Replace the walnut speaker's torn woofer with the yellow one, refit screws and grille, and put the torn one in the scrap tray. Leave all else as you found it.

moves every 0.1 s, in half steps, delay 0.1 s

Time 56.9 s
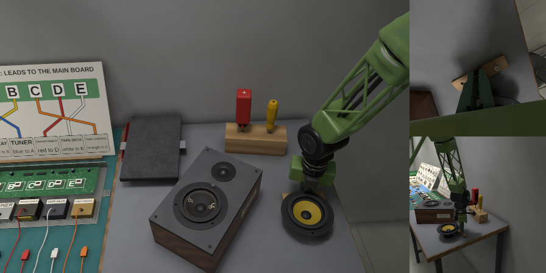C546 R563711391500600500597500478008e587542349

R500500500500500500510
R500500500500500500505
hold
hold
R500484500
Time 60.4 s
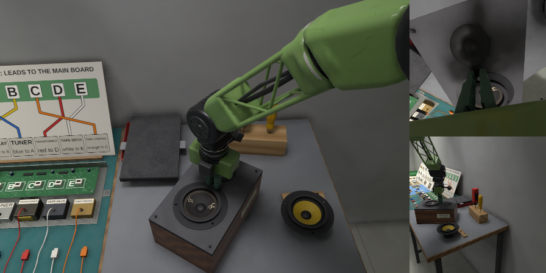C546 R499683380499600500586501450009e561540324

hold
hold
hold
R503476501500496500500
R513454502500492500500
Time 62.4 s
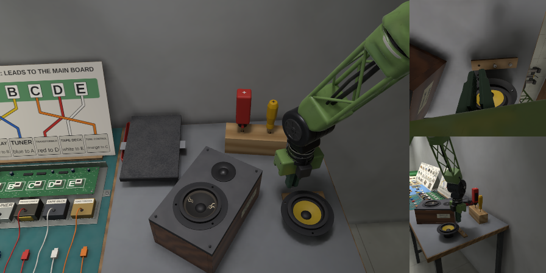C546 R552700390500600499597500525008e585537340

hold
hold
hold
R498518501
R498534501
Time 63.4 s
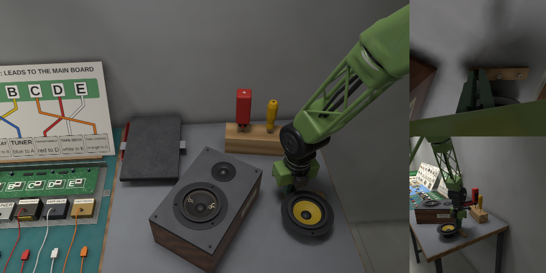C546 R552711391500600499596500527008e581544347

hold
hold
R500500500500500500510
R500500500500500500505
hold
hold
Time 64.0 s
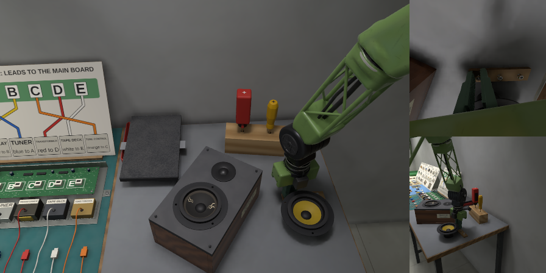C546 R552711391500600499596500527018e580544348

hold
hold
R500496500
R500472500500506500500
R500446500500512500500
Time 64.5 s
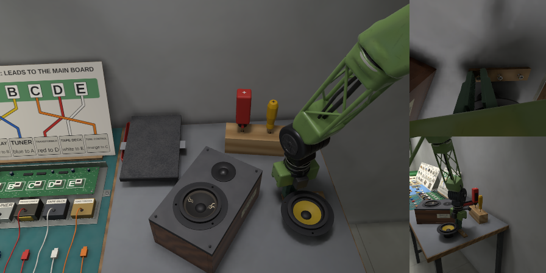C546 R552711391500600499596500527013e580544348

R496422497500524500500
R487408498500534500500
R474404494499542498500
R461410492499546498500
R445424487500548500500
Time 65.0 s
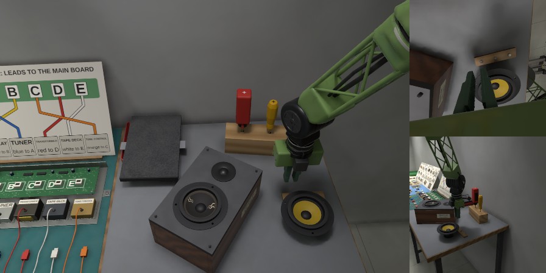C546 R549689390500600500600500501013e587532334

R429434484500550500500
R416452481500548500500
R408466478500546500503
R405480478500542500500
R403494478500538500500
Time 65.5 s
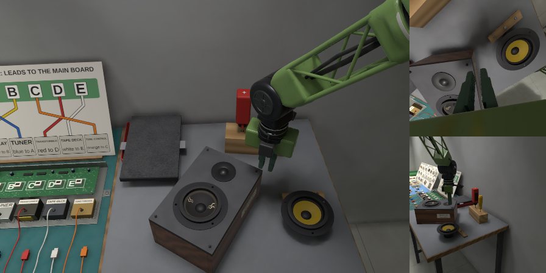C546 R529673386500600500590500456016e582528323

R401498479498538501500
R400500478498536501500
R400502478500536500500
R402502477501536502500
R406506479501536502500
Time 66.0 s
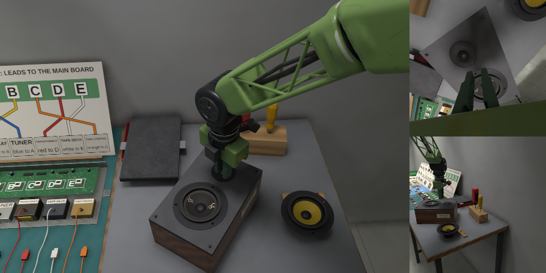C546 R502672380501600500568499427016e567534320

R416508481500532500500
R448524488500520500500
R485536497
R500526500
hold
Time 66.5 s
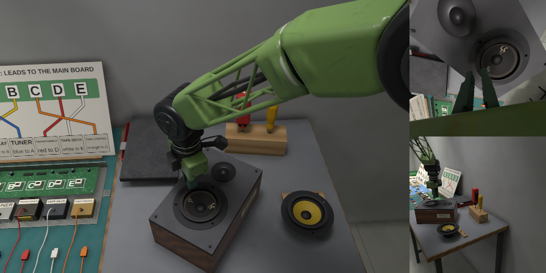C546 R484677376501600500549500413016e555541320

hold
hold
R500512500
R502522499
R502524499
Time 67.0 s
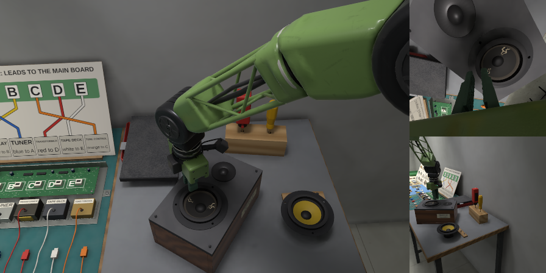C546 R484679376500600500550500413016e554542321

R502518499
R500514500
R498510501
R500506500
R500506500
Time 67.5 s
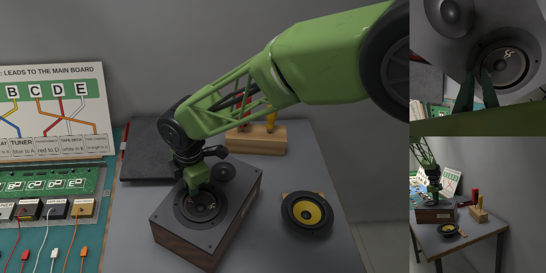C546 R485684376500600500550500413016e552544322

hold
R500506500500502500485
hold
hold
hold
hold
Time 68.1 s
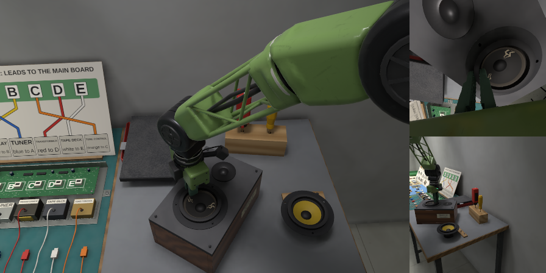C546 R485684376500600500549500413010e552544322

hold
R500476500
R500446500
R500416500
R492410502498498501500
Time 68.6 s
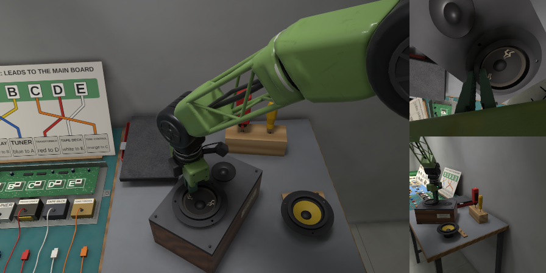C546 R485679376500600501549501413010e555542320

R459428509
R423454518499496498500
R401480523499496498500
R399492524500498500500
R399500524500498500500
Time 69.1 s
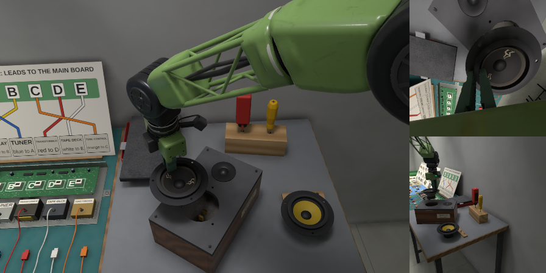C546 R470663379500600500551500414010e551543319

R398512523498496501500
R407530522498496501500
R417548519500496500500
R439572514501496502500
R465590508500496500500
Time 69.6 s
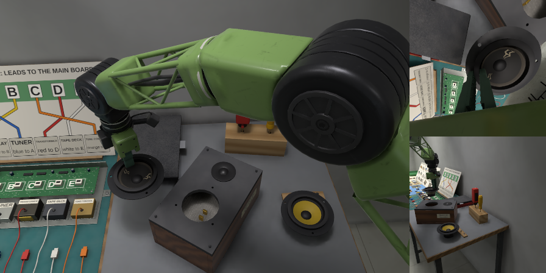C546 R443669386500600500554500416010e532563326

R487596505
R497596499498498501500
R503576498
R504552500
R502524499
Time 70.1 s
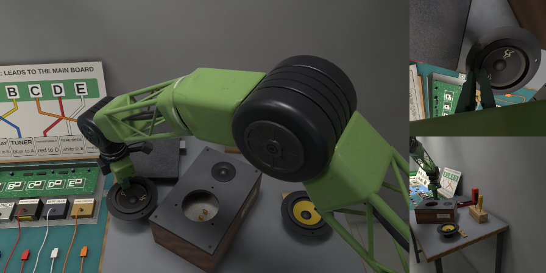C546 R438694387499600500556501417010e524575330

R502506499
R503496498499500498500
hold
R502498499
R502508499496500497500
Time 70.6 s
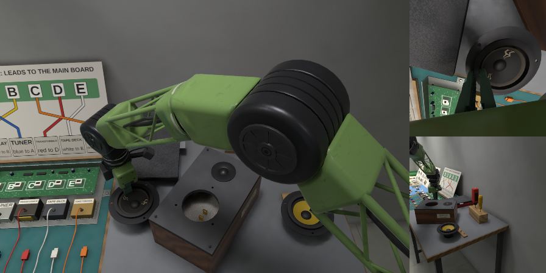C546 R439698387499600500556501417010e523577331

R502516499497502495500
R500512500
R502504499500500500510
R502502499500500500507
hold
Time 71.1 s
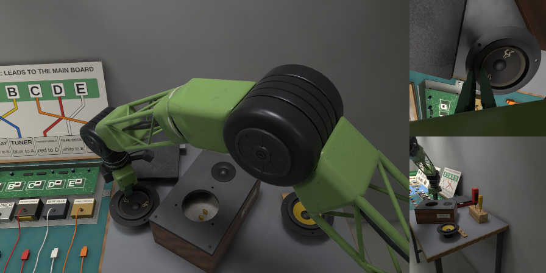C546 R439701387501600500555499417013e521579332

hold
R500502500
hold
hold
R500474500
R504444500
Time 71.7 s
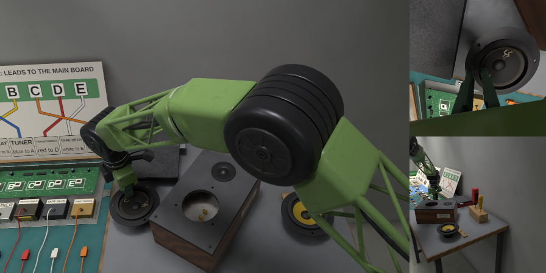C546 R439700387502600500555499417017e521579332

R527424499
R550424499
R574436498
R589454496498502501500
R598470495
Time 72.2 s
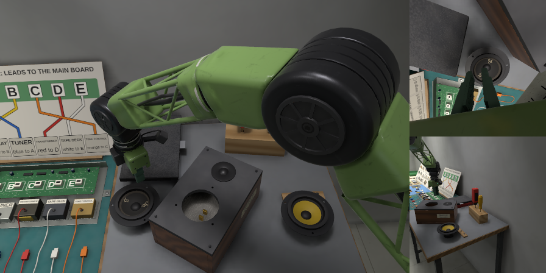C546 R452682386501600500555499416017e532565328

R603478495
R602484494
R603488495
R603492495
R603494495500502500500
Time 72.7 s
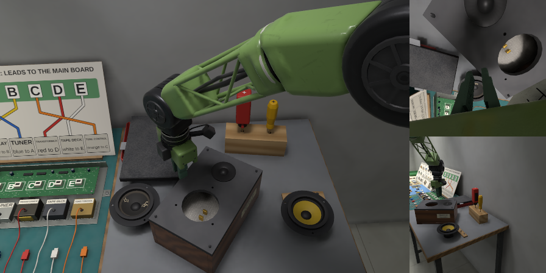C546 R480677385500600499554499416017e551547326

R604498494
R604498494
R603500495
R603502495
R604504494
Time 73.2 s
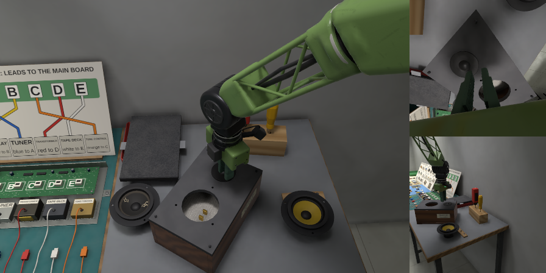C546 R509677383500600499554500416017e568536324

R603504495499502498500
R603508495
R603512495
R602516494500502500500
R597524494
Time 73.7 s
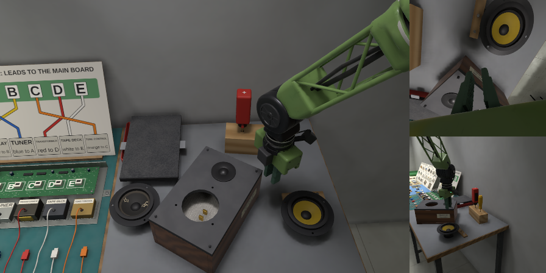C546 R538679381500600499553499415017e583528323

R578546496
R552566499
R525564500
R509550500
R502528499
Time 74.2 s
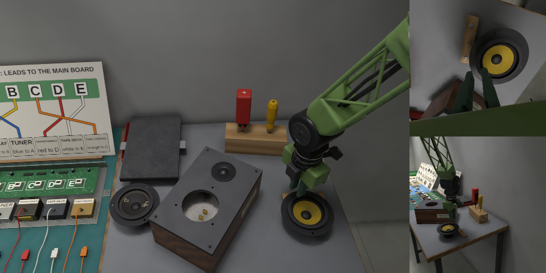C546 R553693380500600499552499415017e588530331

hold
hold
hold
R500518500502502499500
R502532499
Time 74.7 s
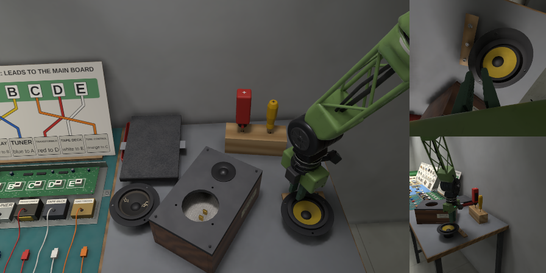C546 R553696380500600499552500415017e586532333

R500528500
R500512500
R500506500
R500506500
hold
R500504500500500500500
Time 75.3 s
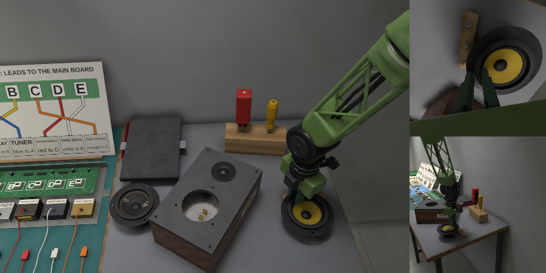C546 R553701380500600500551500414017e584535336

R502504499500500500483
hold
hold
hold
hold
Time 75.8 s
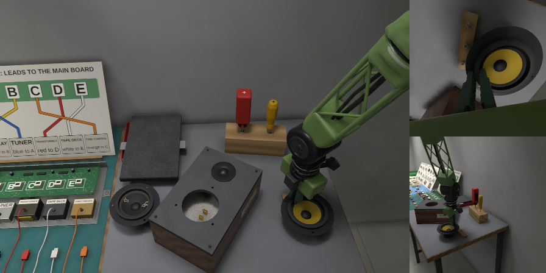C546 R554701380500600500551500414010e584535336

hold
hold
hold
R498476501500498500500
R498444501500496500500
R496414497500492500500
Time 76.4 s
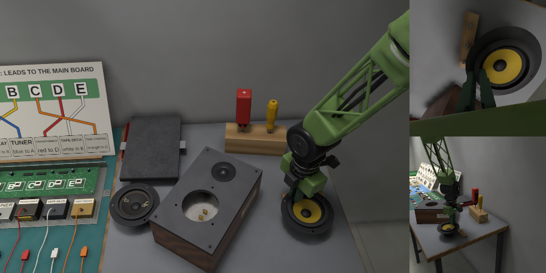C546 R553698380500600500552501415010e584534335

R492400498500490500500
R482396496499488498500
R473400497499488498500
R459410496499486498500
R445414492498486501500
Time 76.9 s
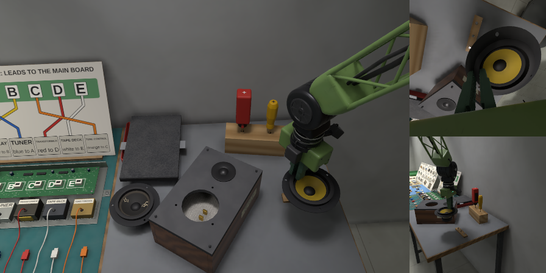C546 R548671380500600501561500421010e593522318

R429428492498486501500
R419442490500486500500
R410460491500486500500
R406470488500486500500
R402484488499488498500
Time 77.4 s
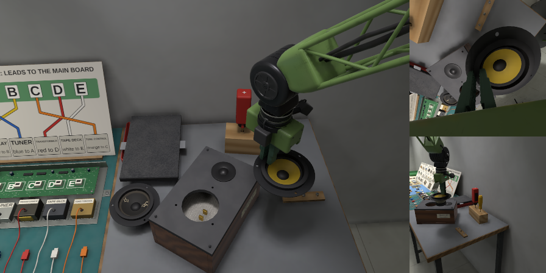C546 R527655377500600501571501430010e590520310

R399494488499488498500
R399500488498488501500
R401504487498490501500
R401508487500490500500
R402518488500488500500
